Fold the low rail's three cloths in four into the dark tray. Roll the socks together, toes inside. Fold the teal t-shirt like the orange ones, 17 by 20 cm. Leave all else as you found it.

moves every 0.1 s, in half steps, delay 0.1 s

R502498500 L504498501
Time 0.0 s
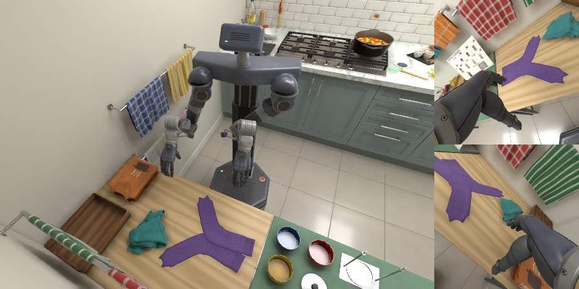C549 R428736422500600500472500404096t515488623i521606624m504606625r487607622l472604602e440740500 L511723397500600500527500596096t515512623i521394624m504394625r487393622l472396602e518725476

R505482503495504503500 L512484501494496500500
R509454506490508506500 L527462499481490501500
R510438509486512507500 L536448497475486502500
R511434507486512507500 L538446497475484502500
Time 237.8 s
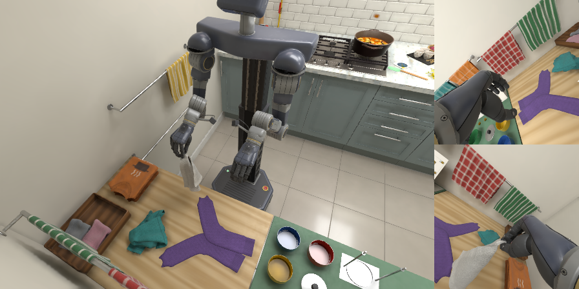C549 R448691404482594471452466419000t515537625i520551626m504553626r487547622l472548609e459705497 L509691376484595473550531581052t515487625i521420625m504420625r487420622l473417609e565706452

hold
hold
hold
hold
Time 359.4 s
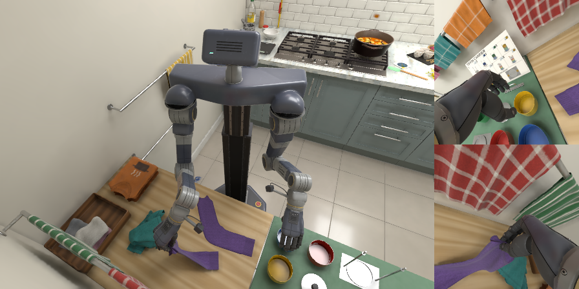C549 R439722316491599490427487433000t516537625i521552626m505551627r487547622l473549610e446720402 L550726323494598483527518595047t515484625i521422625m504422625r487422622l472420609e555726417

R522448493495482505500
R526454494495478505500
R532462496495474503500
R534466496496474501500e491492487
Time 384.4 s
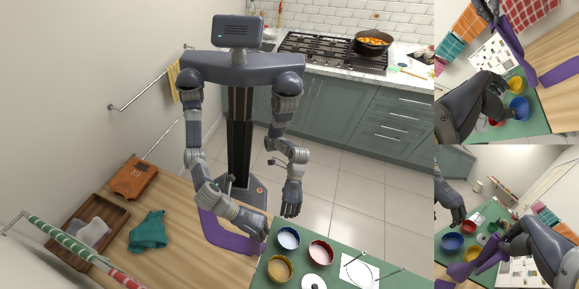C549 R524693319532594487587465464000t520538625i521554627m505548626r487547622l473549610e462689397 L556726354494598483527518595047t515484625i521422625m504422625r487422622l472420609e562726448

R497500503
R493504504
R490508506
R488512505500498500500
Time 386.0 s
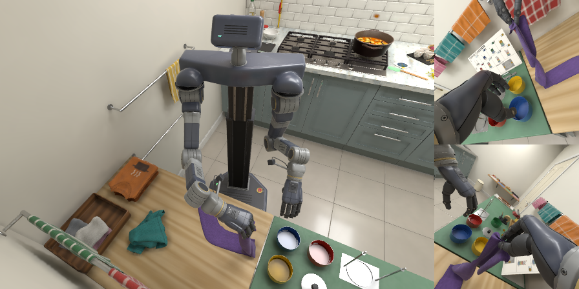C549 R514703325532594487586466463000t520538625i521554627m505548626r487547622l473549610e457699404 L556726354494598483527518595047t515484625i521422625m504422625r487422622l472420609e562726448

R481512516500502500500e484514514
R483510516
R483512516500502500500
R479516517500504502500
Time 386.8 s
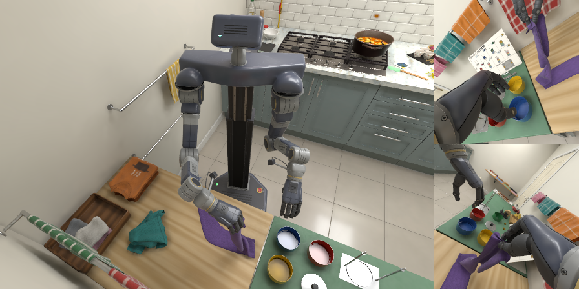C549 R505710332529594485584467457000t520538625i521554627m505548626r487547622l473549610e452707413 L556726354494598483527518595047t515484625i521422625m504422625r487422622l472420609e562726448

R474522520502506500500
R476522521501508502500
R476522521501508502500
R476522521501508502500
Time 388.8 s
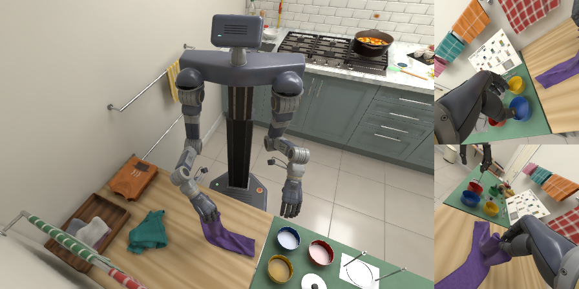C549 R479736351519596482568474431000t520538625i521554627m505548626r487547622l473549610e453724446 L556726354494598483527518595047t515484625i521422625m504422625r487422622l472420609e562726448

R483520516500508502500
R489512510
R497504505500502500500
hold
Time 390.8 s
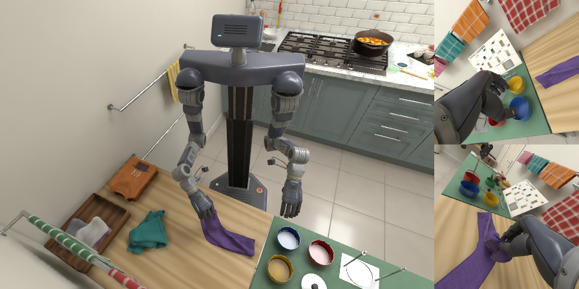C549 R474746359516597480559474423000t519538625i521554627m505548626r487547622l473549610e458726459 L556726354494598483527518595047t515484625i521422625m504422625r487422622l472420609e562726448

R493522521500506500500
R493520521500506500500
R493520521500508500500
R493522521500508500500
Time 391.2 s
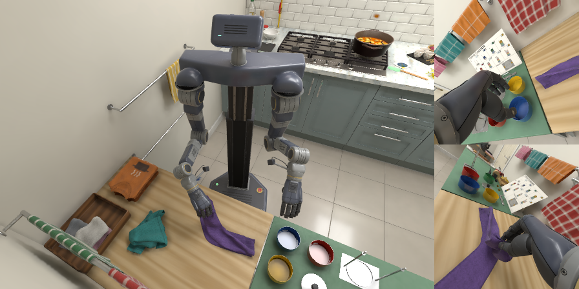C549 R473751363514597479555474420000t519538625i521554627m505548626r487547622l473549609e460726466 L556726354494598483527518595047t515484625i521422625m504422625r487422622l472420609e562726448

R493522521500508500500
R493520521498506500500
R495518521498506500500
R494518523498506500500
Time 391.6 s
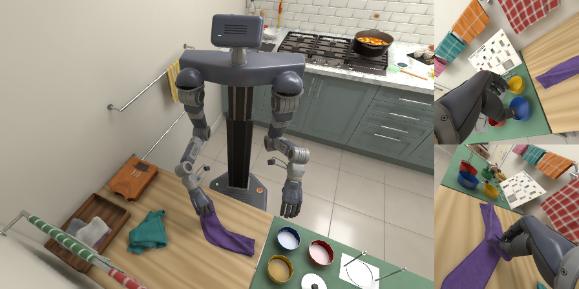C549 R471756367514596477550474418000t519538625i521554627m505548626r487547622l473549610e463725472 L556726354494598483527518595047t515484625i521422625m504422625r487422622l472420609e562726448

R494518523498506500500
R495518521496508499500
R497518522496506499500
R497520522498506500500
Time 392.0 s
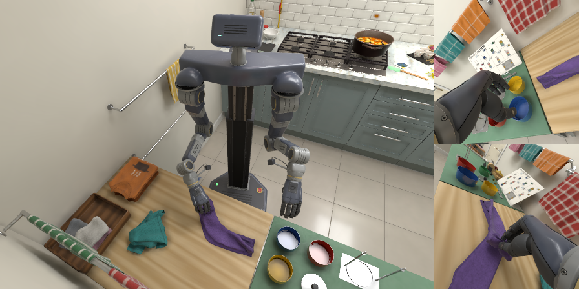C549 R470760372513596475545471416000t519538625i521554627m505548626r487547622l473549610e466724479 L556726354494598483527518595047t515484625i521422625m504422625r487422622l472420609e562726448

R495520521499506498500
R494518523499506498500
R497518522498506500500
R497516520498506500500
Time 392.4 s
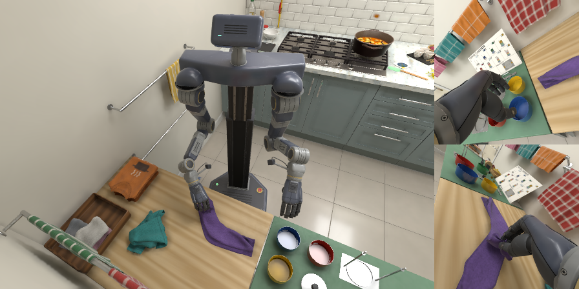C549 R469764376513595473541470414000t519538625i521554627m505548626r487547622l473549610e469722484 L556726354494598483527518595047t515484625i521422625m504422625r487422622l472420609e562726448

R496512517498504500500
R496512517498502500500
R497512518498502500500
R498510516498502500500
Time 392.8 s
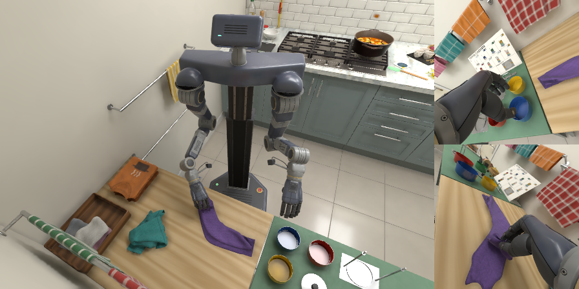C549 R468768380513595471539468413000t519538625i521554627m505548626r487547622l473549609e471721488 L556726354494598483527518595047t515484625i521422625m504422625r487422622l472420609e562726448

R498510516498502500500
R497512518498504500500
R497512518498504500500
R497510518498502500500
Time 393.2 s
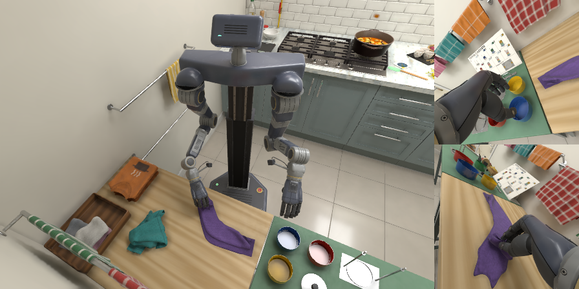C549 R467770383512594469536467413000t519538625i521554627m505548626r487547622l473549610e473719492 L556726354494598483527518595047t515484625i521422625m504422625r487422622l472420609e562726448

R496510516498502500500
R498506510
R501502504
hold
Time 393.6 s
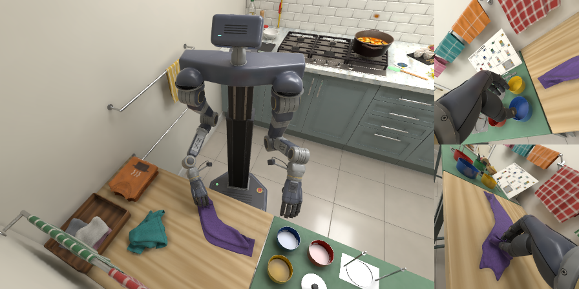C549 R467772385512594468535466413000t519538625i521554627m505548626r487547622l473549610e474718494 L556726354494598483527518595047t515484625i521422625m504422625r487422622l472420609e562726448

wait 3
R500502500508500502500
R500506498514500503500
R501506496515500506500
R501506496517500506500
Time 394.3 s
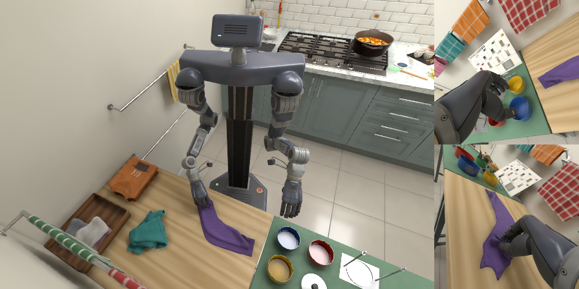C549 R467773385511596473536471411000t519538625i521554626m505548626r487547622l473549610e474718492 L556726354494598483527518595047t515484625i521422625m504422625r487422622l472420609e562726448

R500506498517500506500
R499506498515500506500
R500504500509500504500
R500500500
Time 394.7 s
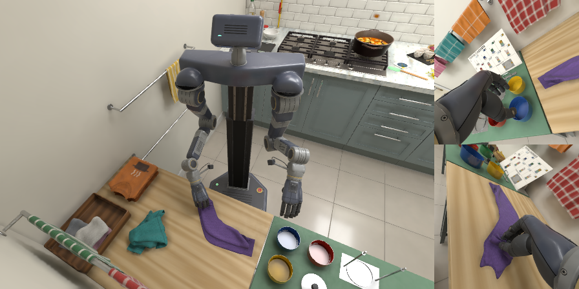C549 R467775385506599486537484408000t519538625i521554626m505548626r487547622l473549609e472720489 L556726354494598483527518595047t515484625i521422625m504422625r487422622l472420609e562726448

hold
R500498502500500500500
hold
R500500502
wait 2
Rt498519493i499489496m499498498r500504501l498504501
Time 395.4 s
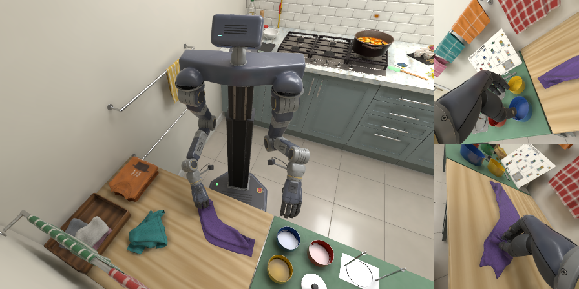C549 R467775385505599487537486408000t519538625i521554626m505548626r487547622l473549610e471721488 L556726354494598483527518595047t515484625i521422625m504422625r487422622l472420609e562726448

R500498502t497500498i500506500m498511500r499517502l496515502
R500496502t496482499i500519499m499523501r499526501l498525501
R500494502t497476499i500522498m500524500r500524499l500524499
Ri500517499m501515499r501514498l503516498
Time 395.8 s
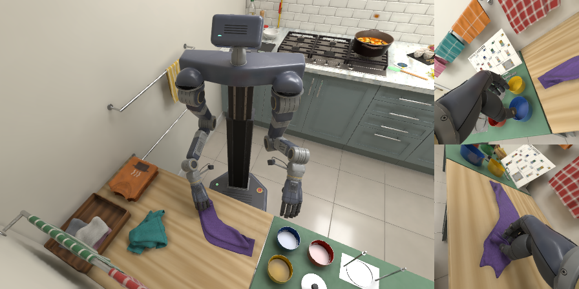C549 R467774385505599487537486408020t516530624i521566626m504564626r486568623l469568611e471721488 L556726354494598483527518595047t515484625i521422625m504422625r487422622l472420609e562726448

R501496502t500491500m500509499r501507499
R501496502l502503499
R500496502
R500496502l500501500
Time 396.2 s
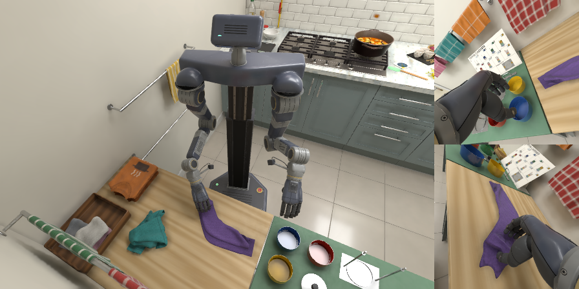C549 R467774385505599487537486408047t515515624i521578625m504577625r487578622l472579609e471721488 L556726354494598483527518595047t515484625i521422625m504422625r487422622l472420609e562726448

R500496500
R501496502
R501494502
R499490504
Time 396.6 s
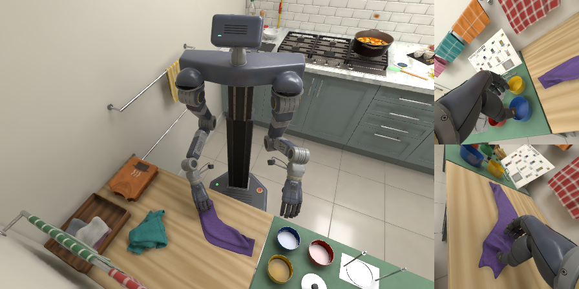C549 R467773385505599487537486408047t515515624i521578625m504577625r487578622l472580609e471721488 L556726354494598483527518595047t515484625i521422625m504422625r487422622l472420609e562726448

R499484506
R499480506
R499478506
R499478506
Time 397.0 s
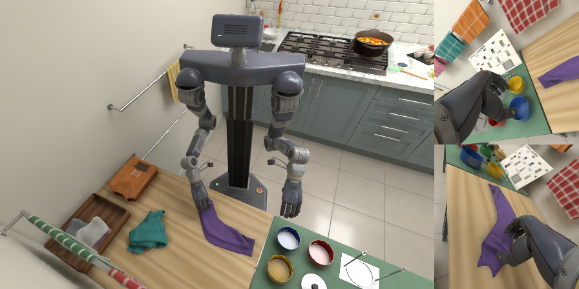C549 R467769385505599487537486408047t515515624i521578625m504577625r487578622l472580609e472720489 L556726354494598483527518595047t515484625i521422625m504422625r487422622l472420609e562726448

R499478506
R499478506
R498480508
R499486506
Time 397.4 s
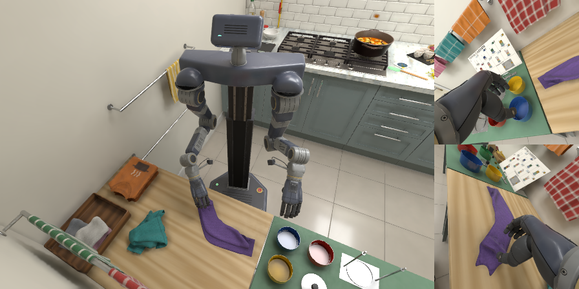C549 R466765386505599487537486408047t515515624i521578625m504577625r487578622l472580609e472720490 L556726354494598483527518595047t515484625i521422625m504422625r487422622l472420609e562726448

R499494504
hold
hold
R500506506t500502500i500498500m500498500r500498500l500499500
R503510511t500505500i500495500m500495500r500495500l500496500
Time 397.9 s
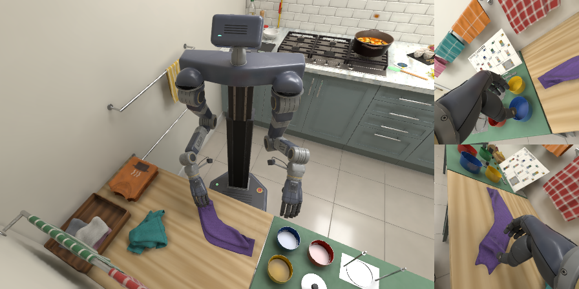C549 R466764387505599487537486408047t515515624i521578625m504577625r487578622l472580609e472720490 L556726354494598483527518595047t515484625i521422625m504422625r487422622l472420609e562726448

R503512511498502500500t500505500m500495500r500495500
R503512511t500505500i500495500m500495500r500495500l500496500
R503514513t500504500i500495500m500496500r500495500l500496500
R503514513498502500500t500504500l500495500
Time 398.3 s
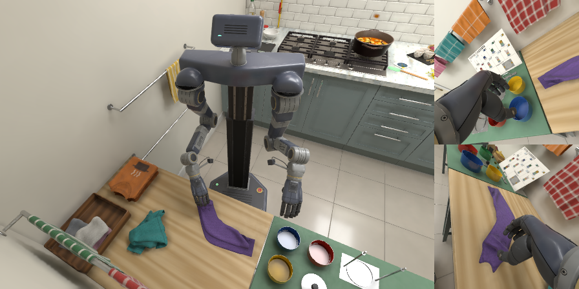C549 R467766389505599486536485408037t515520624i521572625m504572625r487573622l472576609e473719492 L556726354494598483527518595047t515484625i521422625m504422625r487422622l472420609e562726448

R503512511i500499500
R503512511t500510498i500495499m500497499e511494507
R502514509t500503500i500498500m500499500
R501514504t500499500i500501500
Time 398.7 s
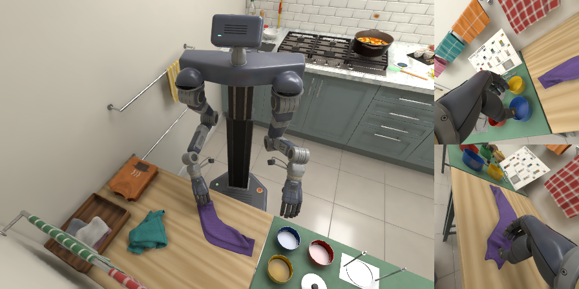C549 R467769391506599485535484408027t515526624i521568625m504569625r487569622l472571609e475717495 L556726354494598483527518595047t515484625i521422625m504422625r487422622l472420609e562726448

R500512502
R500512500m500501500
R500512500
R500510502
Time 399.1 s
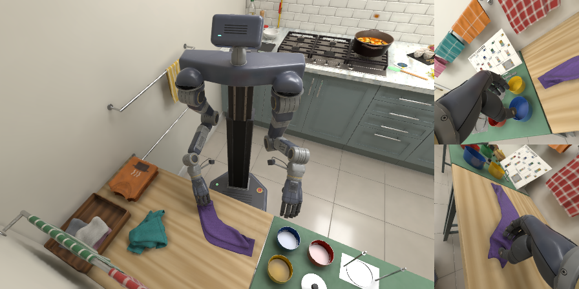C549 R467772391506599486535485408028t515525624i521569625m504569625r487569622l472571609e475717494 L556726354494598483527518595047t515484625i521422625m504422625r487422622l472420609e562726448

R500506502
hold
hold
hold
hold
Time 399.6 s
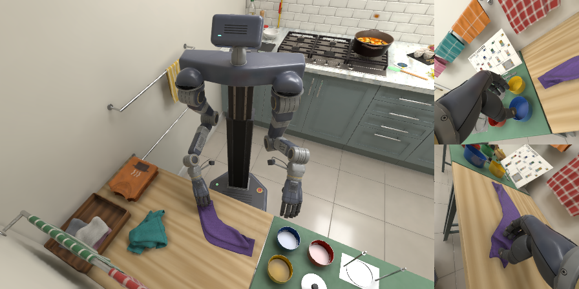C549 R467774391506599486535485408029t515525624i521569625m504569625r487569622l472571609e475717494 L556726354494598483527518595047t515484625i521422625m504422625r487422622l472420609e562726448

hold
R500502502
R500504502
R500504502
R500504502
R500504502
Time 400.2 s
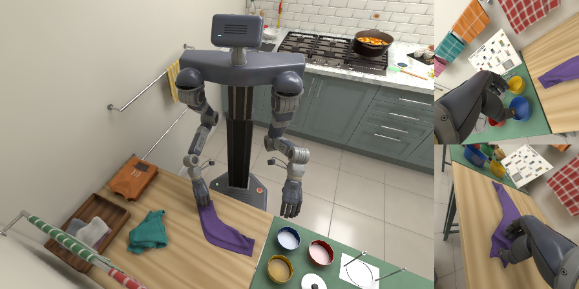C549 R467775391505599485535484408029t515525624i521569625m504569625r487569622l472571609e475717494 L556726354494598483527518595047t515484625i521422625m504422625r487422622l472420609e562726448

R501504502
R501504502
R501504502
R500504502
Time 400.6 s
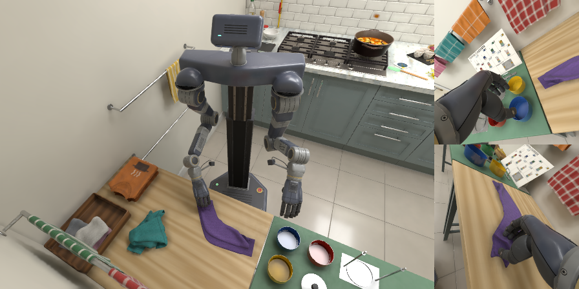C549 R467776391505599486535485408029t515525624i521569625m504569625r487569622l472571609e475717494 L556726354494598483527518595047t515484625i521422625m504422625r487422622l472420609e562726448

R500504502
R500506502
R500506502
R500500502
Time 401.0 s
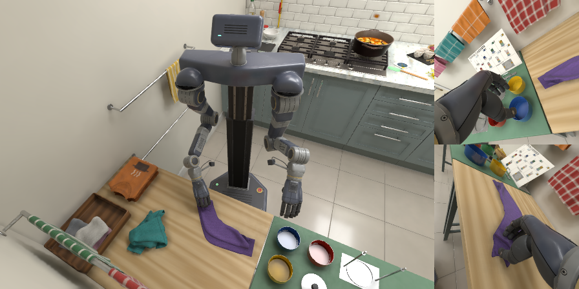C549 R467777391506599485535484408029t515525624i521569625m504569625r487569622l472571609e475717494 L556726354494598483527518595047t515484625i521422625m504422625r487422622l472420609e562726448

hold
Rt499499501
hold
hold
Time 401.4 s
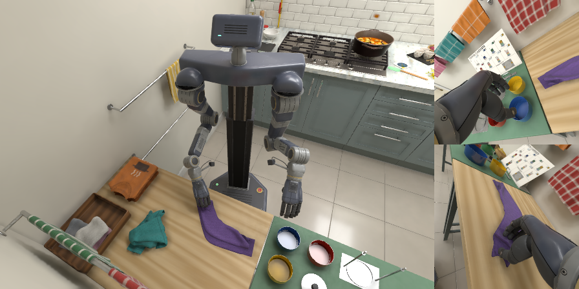C549 R467777391506599486535485408029t515525624i521569625m504569625r487569622l472571609e475717494 L556726354494598483527518595047t515484625i521422625m504422625r487422622l472420609e562726448

Rt499498500
Rt499503500i500499500m500498500r500497500l500497500
Rt500505500i500496500m500495500r500495500l500495500
R500500502t500505500r500495500l501495500
Rt500505500i500496500m500495500r500494500l501494500
Rt500505500i500496500m500495500r500494500l500494500
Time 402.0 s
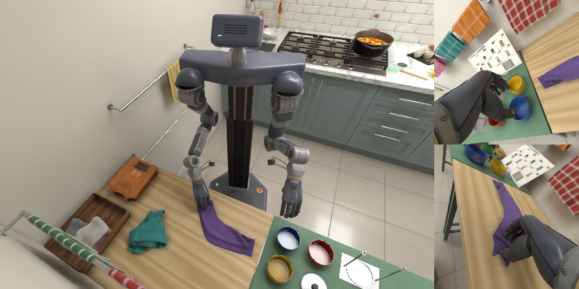C549 R467777391505599486535485408021t515529625i521566625m504565625r487565622l472567609e475717494 L556726354494598483527518595047t515484625i521422625m504422625r487422622l472420609e562726448

Rt500505500i500496500m500495500r500494500l500494500
Rt500505500i500496500m500495500r500494500l500494500
Rt500505500i500495500m500495500r500494500l500494500
Rt500505500i500495500m500495500r500494500l500494500
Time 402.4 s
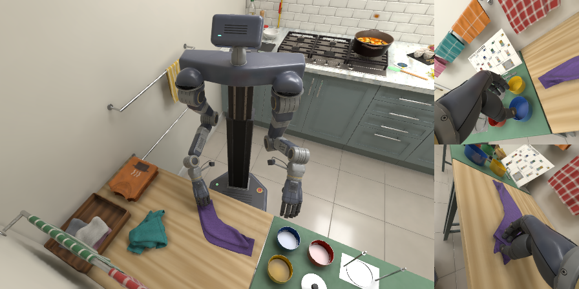C549 R467777391505599485535484408010t515535625i521562625m504560625r487557622l472559609e475717494 L556726354494598483527518595047t515484625i521422625m504422625r487422622l472420609e562726448

Rt500506500i500495500m500494500r500494500l500494500
Rt500506500i500495500m500494500r500494500l500494500
R500502502t500508499i500494500m500493499r500495499
Rt500508499i500493500m500492499
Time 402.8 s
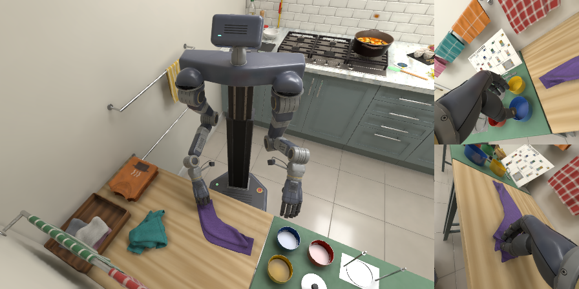C549 R467777391505599485535484408002t515539626i521557626m504555626r487550622l472551610e475717494 L556726354494598483527518595047t515484625i521422625m504422625r487422622l472420609e562726448

Rt500504499i500492499m501497499
Rt500506498m501496498
Rt501516495i499490497m501492497
Rt502524493i498489496m500491497
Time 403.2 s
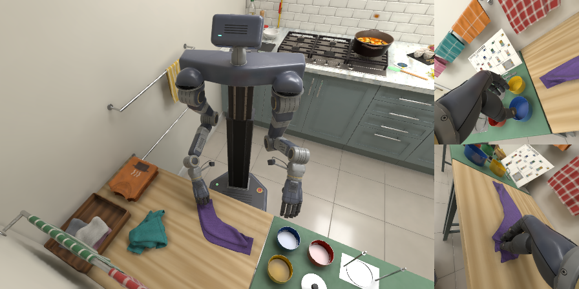C549 R467777391505599485535484408000t515537626i522552626m504552627r487547621l472549610e475717494 L556726354494598483527518595047t515484625i521422625m504422625r487422622l472420609e562726448

Rt502527491i498487495m501490496
Rt502527491
R500502502
hold
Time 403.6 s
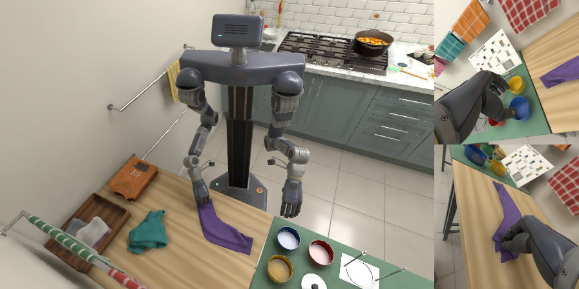C549 R467777391505599485535484408000t515539626i521553626m504552627r487547621l472549610e475717494 L556726354494598483527518595047t515484625i521422625m504422625r487422622l472420609e562726448

hold
hold
hold
R501502504
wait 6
R501500502
hold
hold
R502494499506500501500
R503488497512500503500
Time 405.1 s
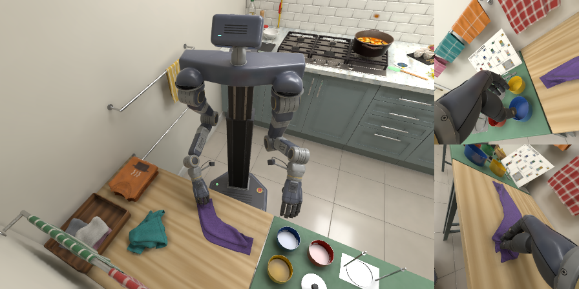C549 R467776391505599486535485408000t515539626i521553626m505552627r487547621l472549610e475717494 L556726354494598483527518595047t515484625i521422625m504422625r487422622l472420609e562726448

R501484494516500504500
R501484494515500506500
R502484492515500506500
R504486491517500506500
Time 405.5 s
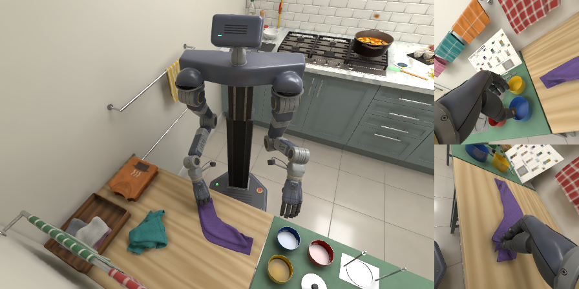C549 R468773390501600497536497407000t515539626i521553626m505552627r487547621l472549610e473719490 L556726354494598483527518595047t515484625i521422625m504422625r487422622l472420609e562726448

R505488489517500506500
R505488489517500506500
R505488489517500506500
R505488489517500506500
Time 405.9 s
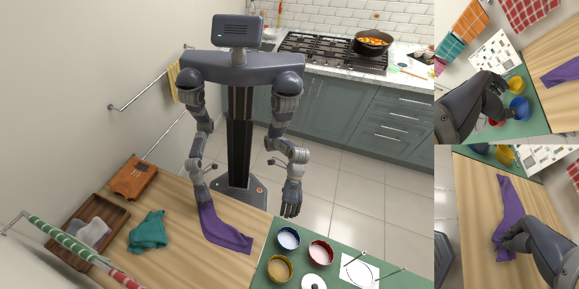C549 R469771388496599511535511407000t515539626i521553626m505551627r487547621l472549610e468723483 L556726354494598483527518595047t515484625i521422625m504422625r487422622l472420609e562726448

R507490487519500507500
R509492482519498507500
R507492479521500507500
R507492479521500507500
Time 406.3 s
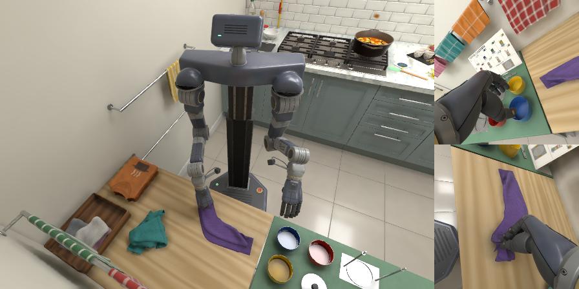C549 R470769385491596525535527410000t515539626i521553626m505551627r487547621l472549610e462725472 L556726354494598483527518595047t515484625i521422625m504422625r487422622l472420609e562726448

R507494481521500507500
R508494484519500507500
R505494489511500505500
hold
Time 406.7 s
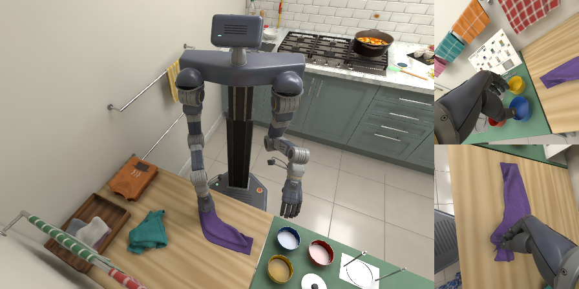C549 R471767381485591539532542415000t515540626i521553626m505551627r487547621l472549610e456726457 L556726354494598483527518595047t515484625i521422625m504422625r487422622l472420609e562726448

hold
hold
hold
R504502493510500502500
